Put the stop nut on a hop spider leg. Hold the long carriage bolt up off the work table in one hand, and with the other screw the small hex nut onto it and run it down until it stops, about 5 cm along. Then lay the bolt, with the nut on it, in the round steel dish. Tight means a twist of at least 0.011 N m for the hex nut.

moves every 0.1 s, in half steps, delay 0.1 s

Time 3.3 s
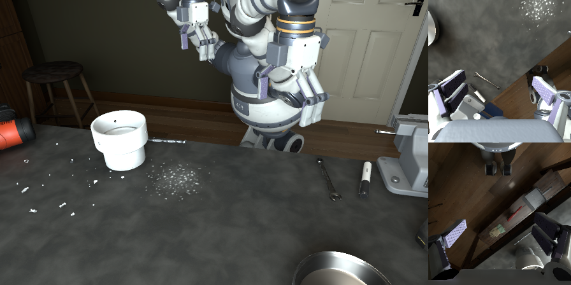C532 R480570481500600500556500417120e455538539 L530570388500600500445500583120e515538449

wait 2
L496506499504502499500
L491516499507504495500e501502496
L485528499512506493500e502502493
L479534501516508490500e500504489
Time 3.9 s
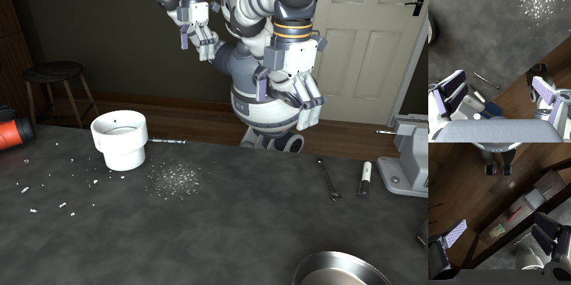C532 R480570481500600500556500417120e455538539 L528573388503600505447498584120e515538448

L472542504519510487500e499506485
L463550505520514486500e500508483
L458552507522518484500e502508482
L452554509522522484500e501508480
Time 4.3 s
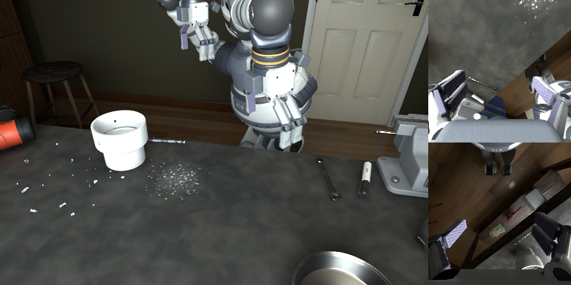C532 R480570481500600500556500417120e455538539 L521583389514597518454490588120e515540444

L445552512520524484500e501510480
L437552514516526486500e501510480
L432548516512530487500e502510482
L426540519507532491500e502508482
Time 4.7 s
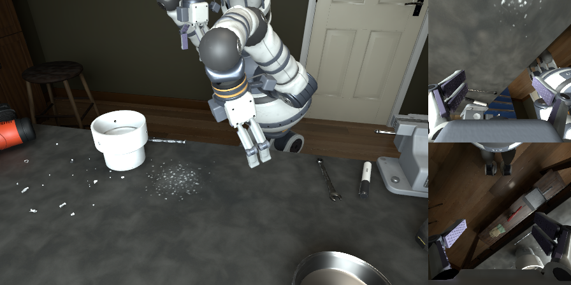C532 R480570481500600500556500417120e455538539 L509593391530592525469484594120e515542440

L419532523503532497500e503508484
L415524525501530502500e503508486
L414514527498530507500e503506486
L415504529496526512500e504504488
